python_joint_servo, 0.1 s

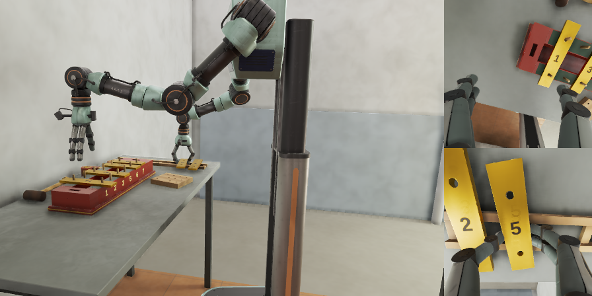R joints -15 43 80 45 -67 2, 329 -514 786, 2 -1 -100, 99 -16 2, 39, tips 0 -29 145, 12 25 146, -12 28 146. L joints 38 -10 67 -8 -105 94, 600 153 981, 0 0 -100, 0 -100 0, 126, tips 0 75 145, 12 -74 147, -12 -74 147. Torso joints 843. Base. Camera 205 1251 1222, -5 -98 -20, -100 4 2
right.servo_j([-0.255, 0.748, 1.404, 0.781, -1.169, 0.037])
right.gripper.move(0.039)
right.move_thumb(0.000, -0.029, 0.145)
right.move_index(0.012, 0.025, 0.146)
right.move_middle(-0.012, 0.028, 0.146)
left.servo_j([0.661, -0.178, 1.173, -0.145, -1.839, 1.643])
left.gripper.move(0.126)
left.move_thumb(0.000, 0.075, 0.145)
left.move_index(0.012, -0.074, 0.147)
left.move_middle(-0.012, -0.074, 0.147)
torso.move(0.843)
base.move(0.000, 0.000, 0.000)

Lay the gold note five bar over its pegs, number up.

right.servo_j([-0.276, 0.780, 1.448, 0.803, -1.182, 0.067])
right.gripper.move(0.024)
right.move_thumb(0.000, -0.012, 0.140)
right.move_index(0.012, 0.011, 0.142)
right.move_middle(-0.012, 0.014, 0.142)
left.servo_j([0.660, -0.177, 1.176, -0.145, -1.840, 1.642])
